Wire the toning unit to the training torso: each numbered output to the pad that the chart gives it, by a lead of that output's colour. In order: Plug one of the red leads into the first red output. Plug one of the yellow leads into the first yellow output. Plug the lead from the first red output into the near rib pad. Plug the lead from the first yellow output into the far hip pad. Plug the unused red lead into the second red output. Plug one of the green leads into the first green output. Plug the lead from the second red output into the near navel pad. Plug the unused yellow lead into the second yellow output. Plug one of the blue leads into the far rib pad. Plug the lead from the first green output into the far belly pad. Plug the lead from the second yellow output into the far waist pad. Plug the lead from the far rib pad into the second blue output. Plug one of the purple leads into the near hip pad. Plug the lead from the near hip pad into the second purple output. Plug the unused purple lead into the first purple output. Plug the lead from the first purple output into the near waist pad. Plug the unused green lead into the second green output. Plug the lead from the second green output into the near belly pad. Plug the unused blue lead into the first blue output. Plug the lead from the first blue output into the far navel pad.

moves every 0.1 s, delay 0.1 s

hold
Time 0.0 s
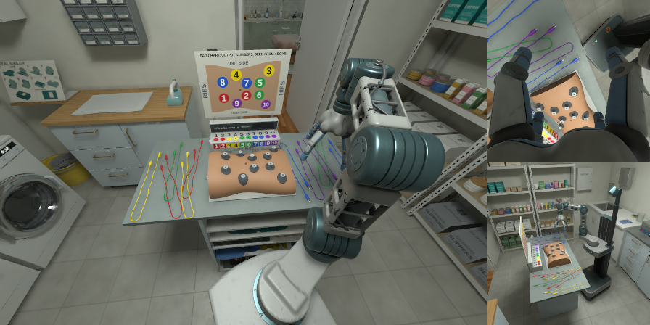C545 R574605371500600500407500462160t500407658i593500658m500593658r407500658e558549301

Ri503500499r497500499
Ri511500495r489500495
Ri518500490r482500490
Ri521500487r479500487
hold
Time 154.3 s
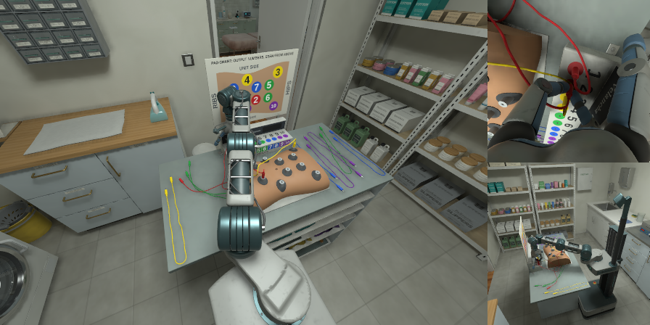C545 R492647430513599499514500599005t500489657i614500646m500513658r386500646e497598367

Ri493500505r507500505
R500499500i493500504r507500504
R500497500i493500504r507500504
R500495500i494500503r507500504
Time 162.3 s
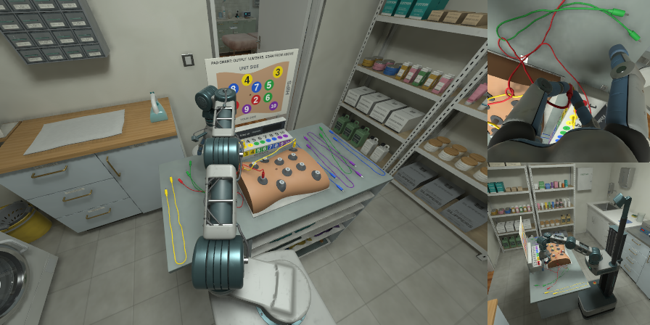C545 R473632403507600501503499600005t500489657i598500655m500513658r403500655e486578341

R520487532
R524493539500500500500
R524496539
R522501535
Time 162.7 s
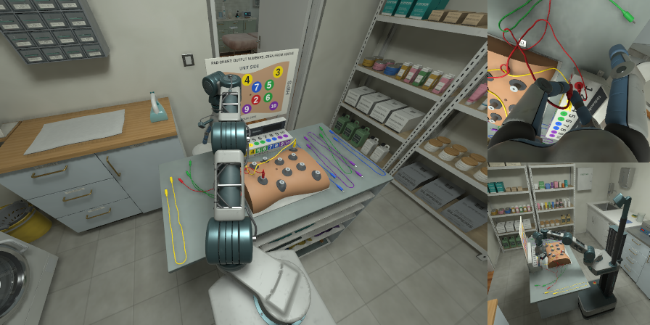C545 R481627416507600500503499600005t500489657i598500655m500513658r403500655e493575353

R521507530
R520513523
R517515517
R510510509
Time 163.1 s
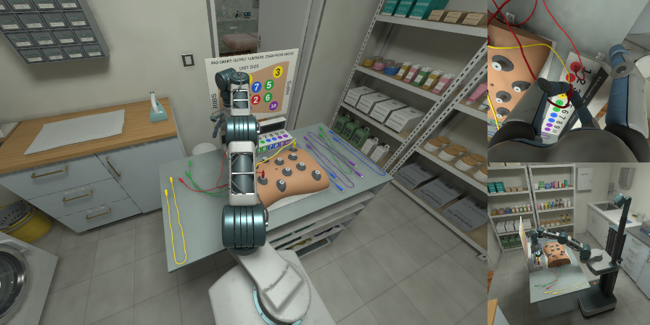C545 R490630428507600500503499600005t500489657i598500655m500513658r403500655e500581362

hold
hold
hold
hold
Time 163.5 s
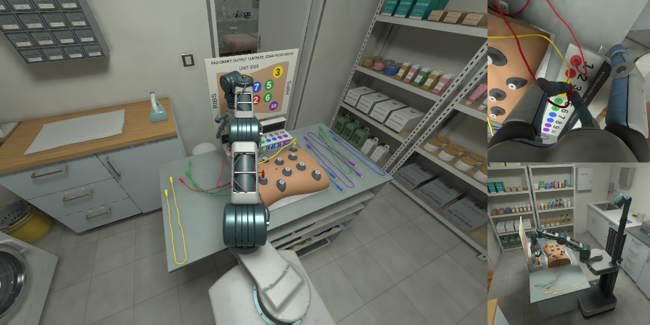C545 R492632430507600501503499600005t500489657i598500655m500513658r403500655e500582363

hold
R499501501
R498509505
R497517509499500499500
R497518508
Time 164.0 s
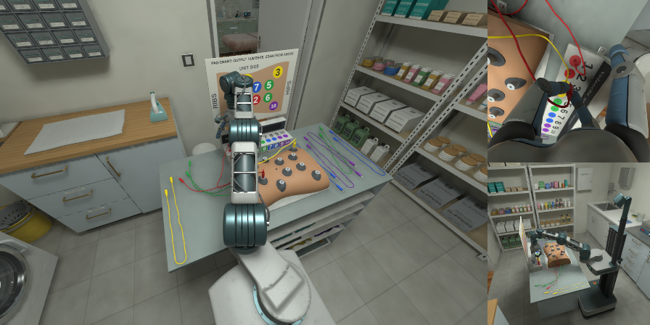C545 R491635431507600501503499600005t500489657i598500655m500513658r403500655e500586366

R499515504
R500512500
R500512499
R500511498
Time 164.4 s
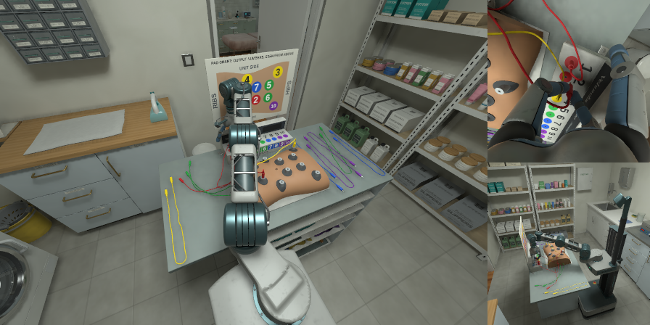C545 R491641432508600500503500600005t500489657i598500655m500513658r403500655e499591367

R500508495
R500504490
R502501486
R504500484
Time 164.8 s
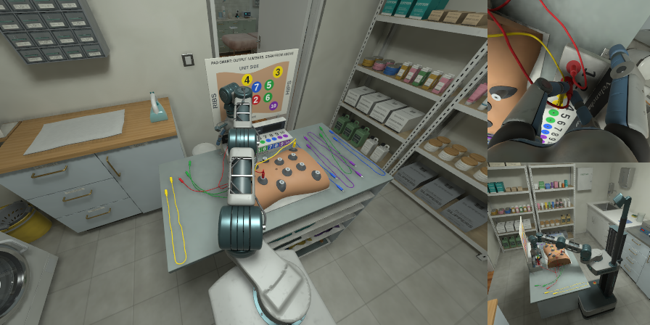C545 R491644429508600500503499600005t500489657i598500655m500513658r403500655e498593364

R507500484
R508500484
R508500484
R507503484e503500491
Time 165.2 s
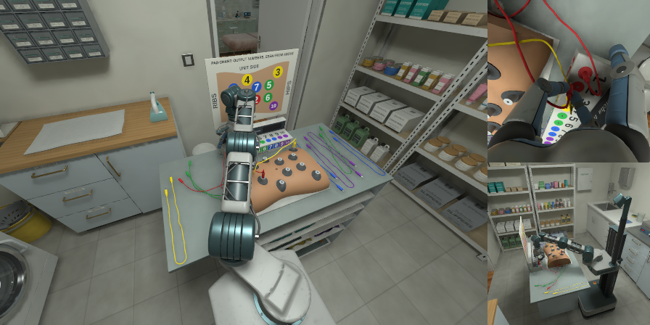C545 R494644423508600501503499600005t500489657i598500655m500513658r403500655e498592358

R507507486
R508510487
R507509487
R506508488
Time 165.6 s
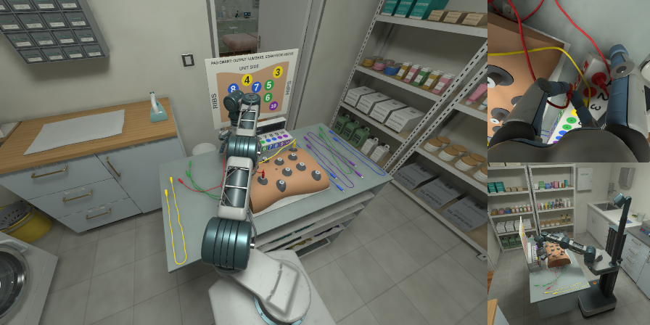C545 R497647416508600501503499600005t500489657i598500655m500513658r403500655e499595354

R505506493
R501501502
R496494510
R495487513
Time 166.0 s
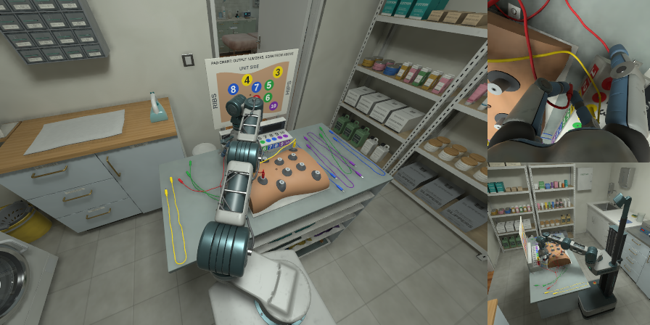C545 R498648415508600500503499600005t500489657i598500655m500513658r403500655e500595354

R496481512
R496475511
R494473513
R492478519
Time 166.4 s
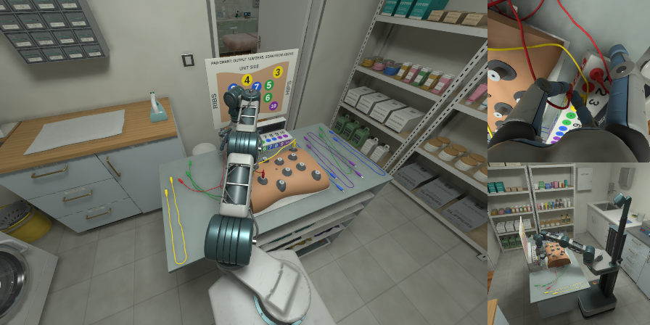C545 R496640420508600500503500600005t500489657i598500655m500513658r403500655e500586358

R491486524
R492498521
R494506513
R496506505
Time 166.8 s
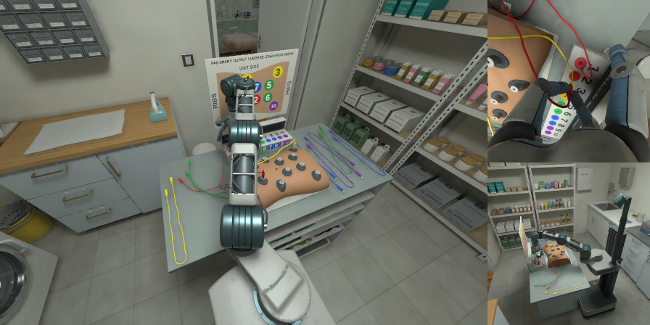C545 R492636429508600499503500600005t500489657i598500655m500513658r403500655e500585364

hold
hold
hold
hold
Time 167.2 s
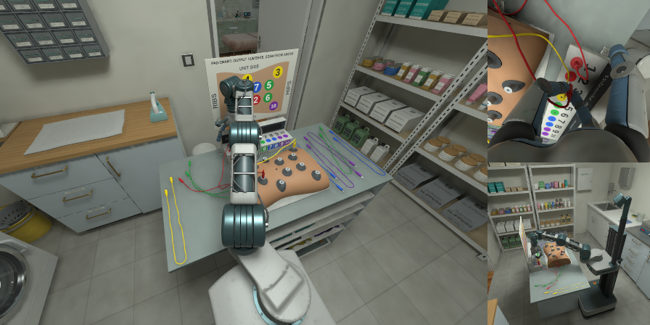C545 R492637429508600500503500600005t500489657i598500655m500513658r403500655e500586364

hold
R498508502
R495514504
R495514503
R497511501501500501500
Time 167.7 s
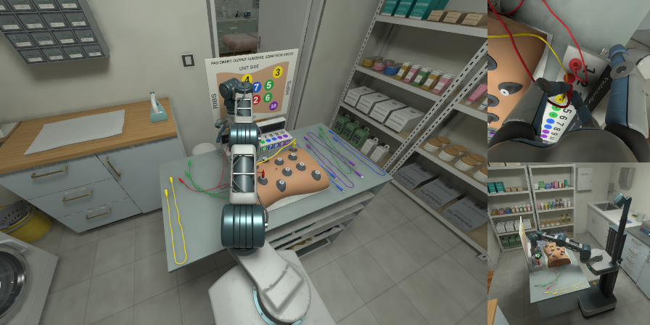C545 R491641430508600500503500600005t500489657i598500655m500513658r403500655e499590366

R499508500
R499507500
hold
R500502500
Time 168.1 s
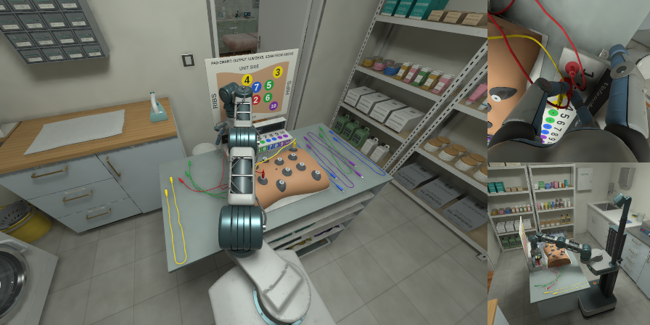C545 R490644431507600501503499600005t500489657i598500655m500513658r403500655e499593366

hold
hold
R502499495
R505499489
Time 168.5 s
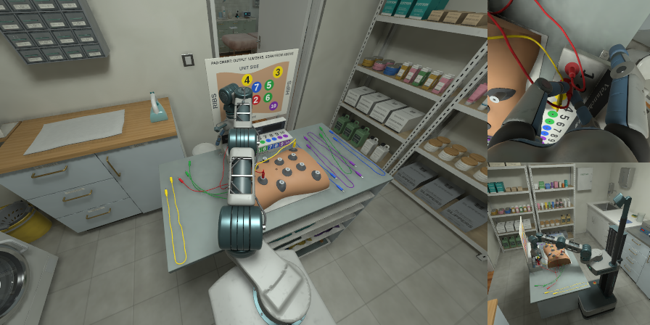C545 R490645430507600501503499600005t500489657i598500655m500513658r403500655e499593365

R505499486499500499500
R505500487
R505500488
R506499487
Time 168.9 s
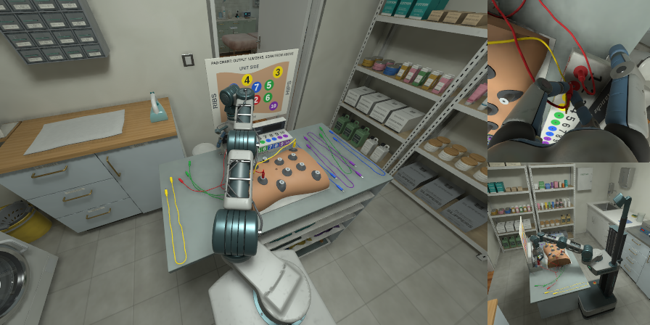C545 R492644425508600500503499600005t500489657i598500655m500513658r403500655e498592361

R505499486
R505500488
R503500492
hold
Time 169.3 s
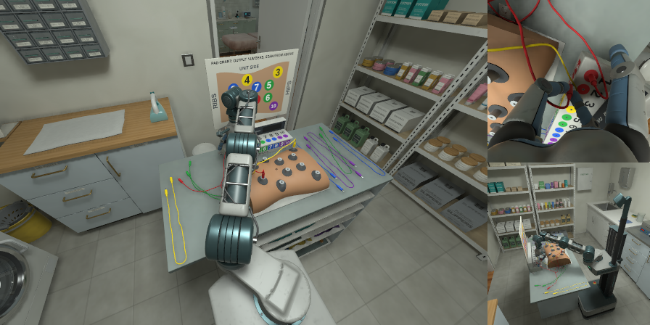C545 R494644420508600501503499600005t500489657i598500655m500513658r403500655e498591357

hold
hold
hold
R499489499
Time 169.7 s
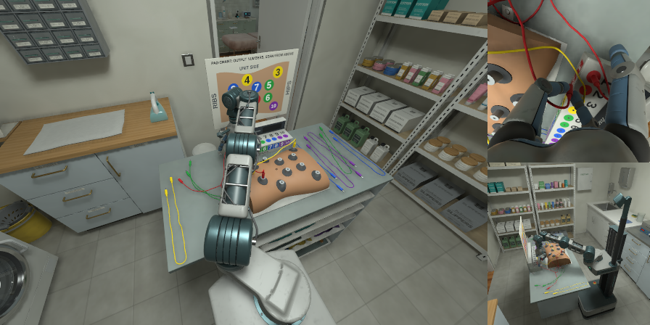C545 R494644419508600500503500600005t500489657i598500655m500513658r403500655e498591357

R498479498500501500500
R493475494
R486479490
R475487486
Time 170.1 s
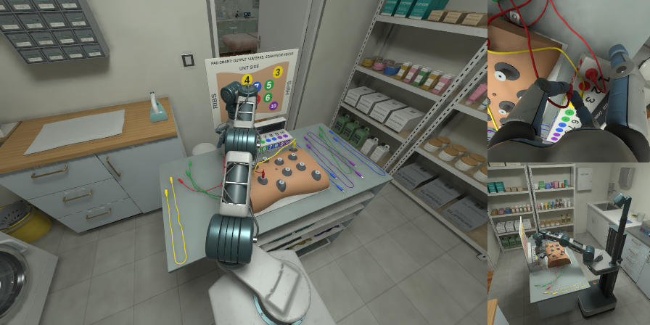C545 R492636418508600500504499600005t500489657i598500655m500513658r403500655e496583354

R469496483
R474506485
R483513489
R493519494
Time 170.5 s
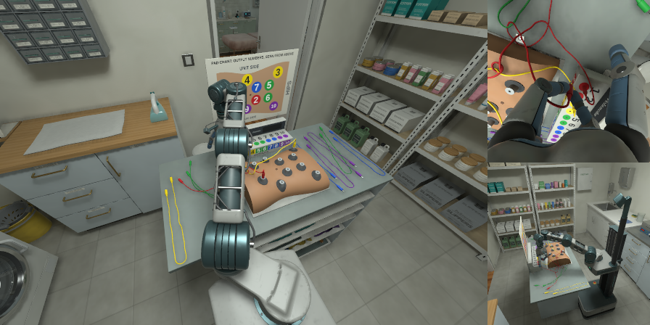C545 R481636412508600500504499600005t500489657i598500655m500513658r403500655e490584349

R498522498
R500523499
R501521499
R504514499
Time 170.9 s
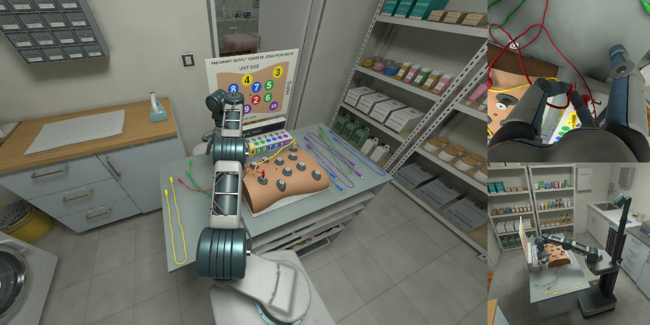C545 R480645410508600500504500600005t500489657i598500655m500513658r403500655e489593349

R508507500
R513503501
R517501503
R521499505
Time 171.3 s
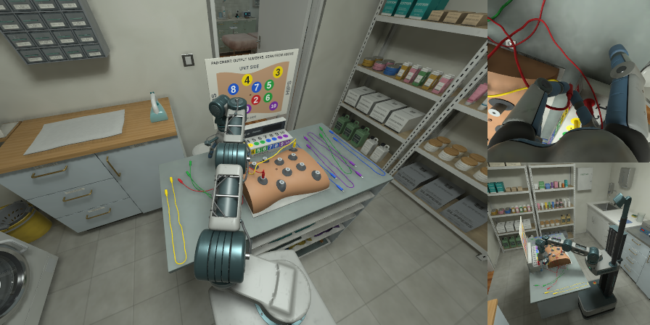C545 R484648410508600500504500600005t500489657i598500655m500513658r403500655e492595349

R525498506
R526499507
R527499507
R526499507
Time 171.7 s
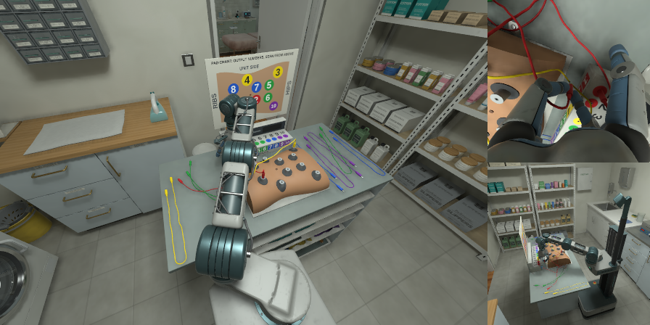C545 R494648413508600500504500600005t500489657i598500655m500513658r403500655e498594352

R526498507
R525498507
R523499506
R514500504
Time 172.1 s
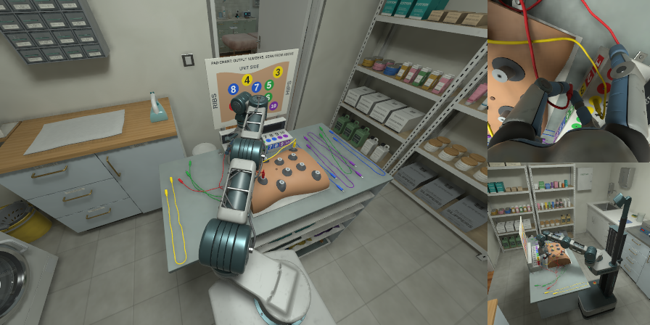C545 R505647416508600500504500600005t500489657i598500655m500513658r403500655e504594354

R505500501
hold
hold
hold
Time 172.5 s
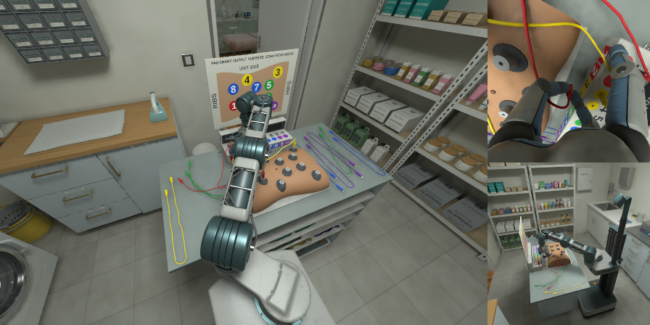C545 R508647417508600500504500600005t500489657i598500655m500513658r403500655e505594354

R499486500500499500500
R498473500500498500500
R498466500501498500500
R497467501500497500500
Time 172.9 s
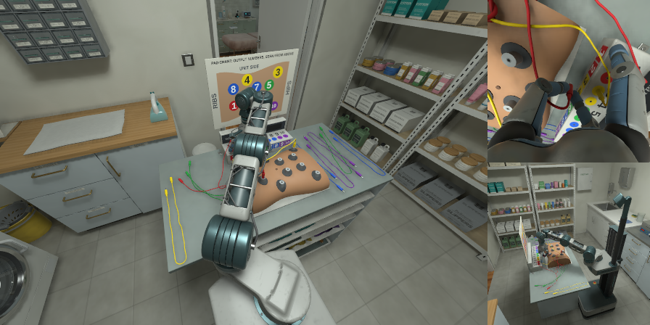C545 R507640417508600500502499600005t500489657i598500655m500513658r403500655e505586354

R491471507500490500500
R485478515500482500500
R477488524500473500500
R472496529500467501500
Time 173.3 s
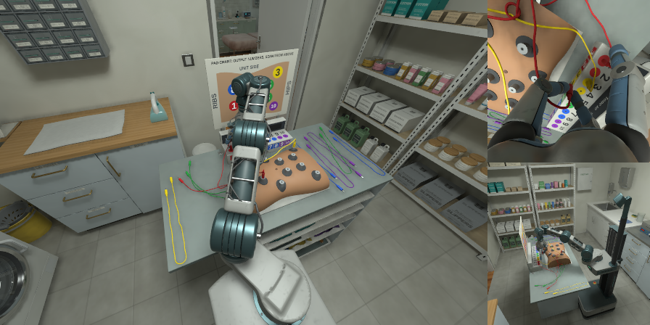C545 R503628421508600502483499599005t500489657i598500655m500513658r403500655e504577358

R473500528500468501500
R478503523501473500500
R486508514501484500500
R493514506501493500500
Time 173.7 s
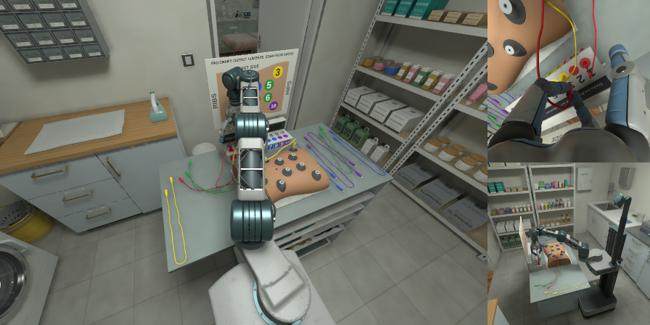C545 R492629432506600505444500583005t500489657i598500655m500513658r403500655e504580366

R498518502
R499519501
R500518500
R500518500
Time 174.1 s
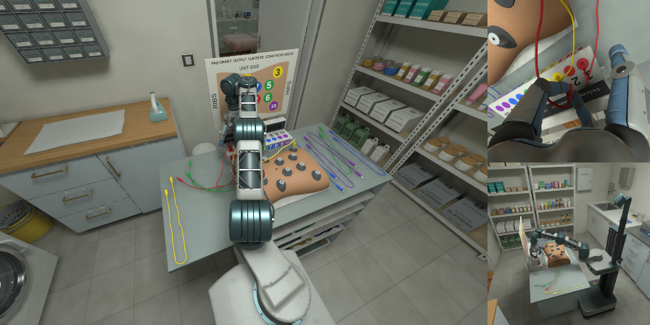C545 R491637433506600505441499581005t500489657i598500655m500513658r403500655e503587367

R500517500
R500516500
R501510497
R501503494
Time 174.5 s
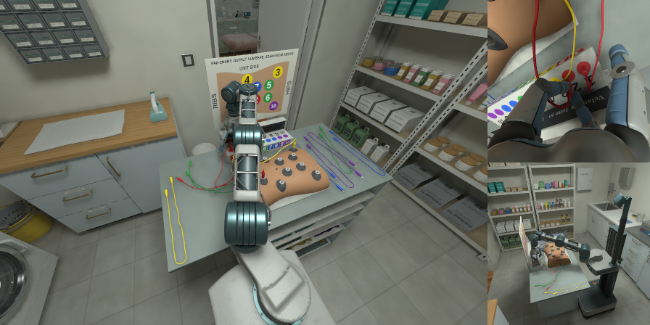C545 R491644432506600505441499581005t500489657i598500655m500513658r403500655e503593368

R501499493
R501500494
R501500496
hold
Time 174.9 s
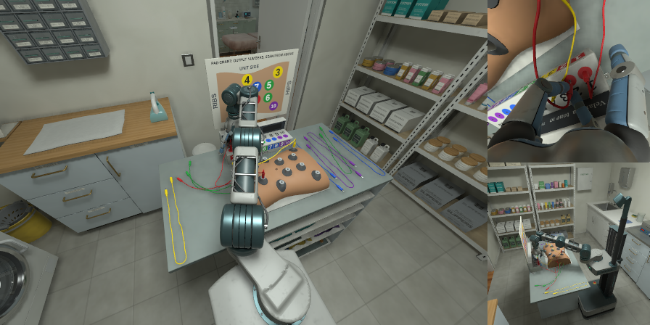C545 R492644430506600506441499581005t500489657i598500655m500513658r403500655e502593366

hold
hold
R500501500
hold
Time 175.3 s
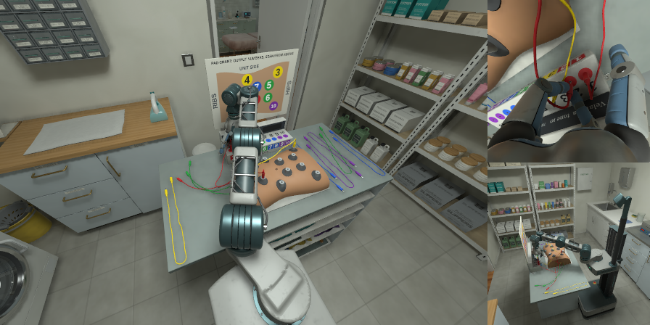C545 R492644430506600505441499581005t500489657i598500655m500513658r403500655e502593366

R501502500
R500503500
R500503500
R500503500
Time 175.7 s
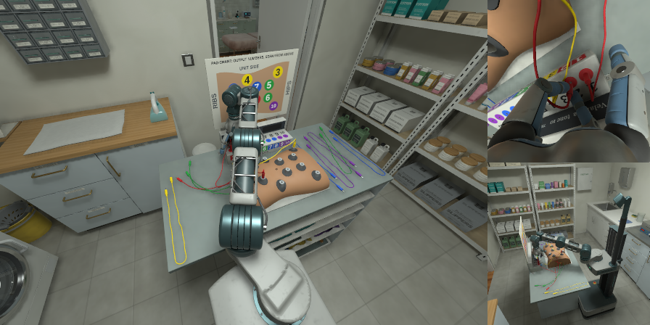C545 R492645430506600506441499581005t500489657i598500655m500513658r403500655e502594366

hold
hold
hold
R499502500
hold
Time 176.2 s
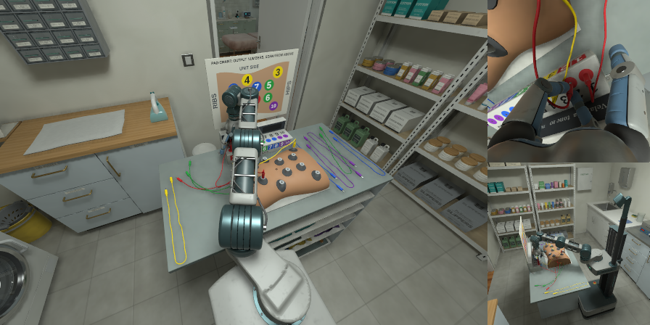C545 R492645430506600506441499581005t500489657i598500655m500513658r403500655e502594367

hold
R500502500500500501500
hold
hold
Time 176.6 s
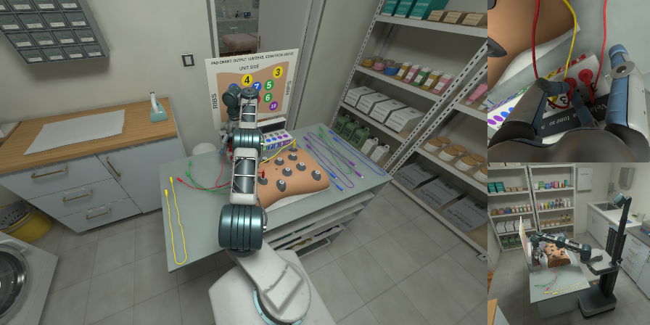C545 R492645430505600506441498581005t500489657i598500655m500513658r403500655e502594367

R499499500
R500497500
R500495500
R500494500
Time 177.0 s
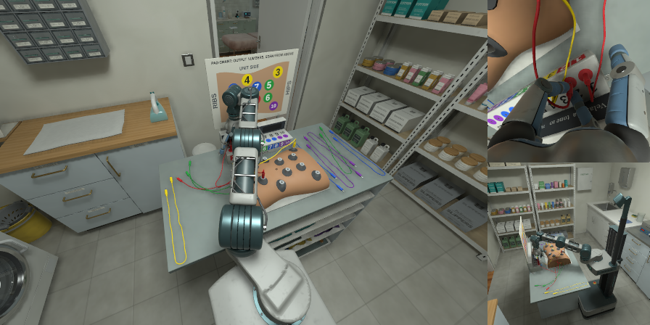C545 R492644430505600505441499581005t500489657i598500655m500513658r403500655e502593366

Rt500519488i498500501m500469479r501500501
Rt500514492i497500501m500477486r502500501
Rt500510495m500482491
Ri499500500m500482490r501500500
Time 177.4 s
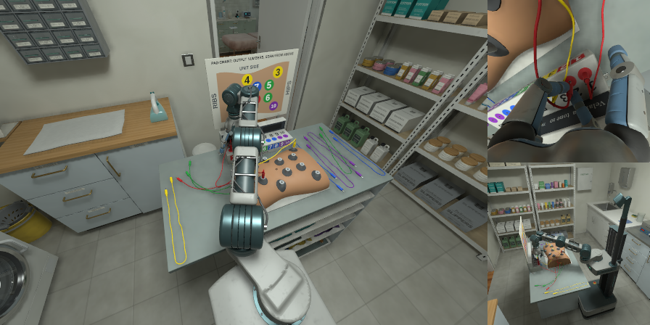C545 R492643430505600506441498581005t500489657i596500656m500513659r404500656e502592366

Ri501500500r499500500
R500501499502500499500
R500502499505500498500
R500503499
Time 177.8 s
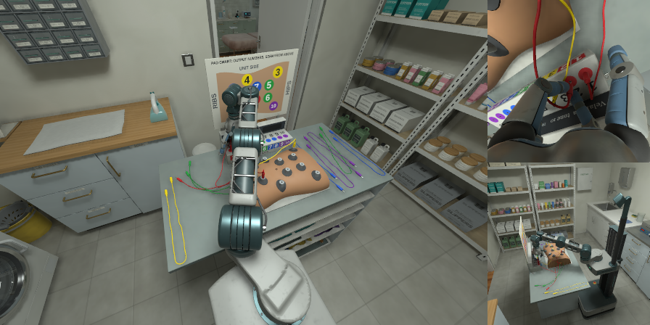C545 R492644430506599509441496581006t500489657i597500656m500514659r403500656e501595365

R500503499
R501503500
R500503500
R500502500
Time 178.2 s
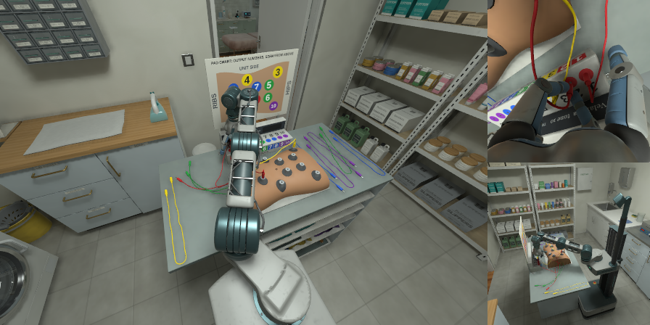C545 R492645430507599510441496581006t500489657i597500656m500514659r403500656e501597365

hold
Rt500513493m500479488
Rt500515491m500475485
Rt500518489m500471481
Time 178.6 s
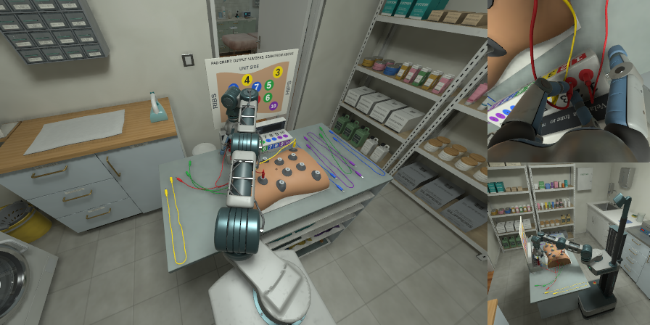C545 R492645430507599510441496581005t500489657i597500656m500513659r403500656e501597365

Rt500520488m500468478
R500502500t500521487m500466476
hold
hold
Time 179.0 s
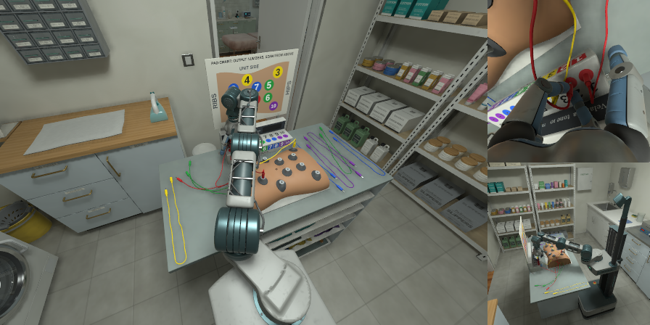C545 R492645430507599510441496581005t500489657i597500656m500513658r403500656e501597365

R500503500t500522486m500464474e497504496
R500505500t500523485m500463472
R500507500
R501508501
